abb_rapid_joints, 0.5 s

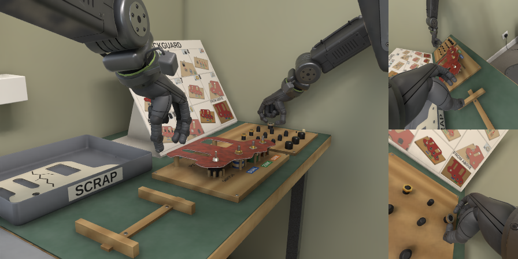R joints 84 47 -124 70 71 -19 40, 623 -338 9, 0 0 -100, 99 10 0, 16, tips 14 19 91, 14 59 92, 5 36 62, -8 34 55, -18 33 50. L joints 82 73 -104 129 83 -38 -14, 383 178 108, 0 0 -100, -38 92 0, 40, tips 13 -13 104, 20 -66 105, 6 -65 105, -8 -34 56, -18 -33 50. Torso joints 798. Base. Camera -68 461 273, 78 -57 -26, -59 -81 1
T_ROB_R: MoveAbsJ [84.2,47.1,-123.6,70.3,70.9,-19.0,39.8], vmax, fine, tool0;
T_ROB_R: g_MoveTo 16.0;
T_ROB_R: Set_thumb [13.8,19.0,91.0];
T_ROB_R: Set_index [14.1,59.0,92.0];
T_ROB_R: Set_middle [5.2,36.3,62.2];
T_ROB_R: Set_ring [-8.2,33.6,55.4];
T_ROB_R: Set_little [-17.7,32.8,50.1];
T_ROB_L: MoveAbsJ [81.6,72.6,-104.2,128.5,82.6,-38.1,-14.2], vmax, fine, tool0;
T_ROB_L: g_MoveTo 39.8;
T_ROB_L: Set_thumb [12.8,-13.1,104.3];
T_ROB_L: Set_index [19.6,-65.7,105.2];
T_ROB_L: Set_middle [5.5,-65.3,104.9];
T_ROB_L: Set_ring [-7.9,-33.9,55.6];
T_ROB_L: Set_little [-17.7,-32.6,50.0];
Set_torso [798.2];
Set_base [0.0,0.0,0.0];

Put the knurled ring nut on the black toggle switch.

T_ROB_R: MoveAbsJ [82.0,48.9,-121.1,72.4,58.4,-16.8,49.9], vmax, fine, tool0;
T_ROB_R: g_MoveTo 15.9;
T_ROB_R: Set_thumb [13.8,18.9,91.0];
T_ROB_R: Set_middle [5.2,36.5,61.8];
T_ROB_R: Set_ring [-8.3,33.6,54.7];
T_ROB_R: Set_little [-17.6,32.8,50.2];
T_ROB_L: g_MoveTo 39.4;
T_ROB_L: Set_thumb [13.0,-12.8,104.3];
T_ROB_L: Set_index [19.6,-65.1,105.2];
T_ROB_L: Set_middle [5.0,-66.1,104.9];
T_ROB_L: Set_ring [-8.7,-33.9,55.8];
T_ROB_L: Set_little [-17.5,-32.6,50.1];
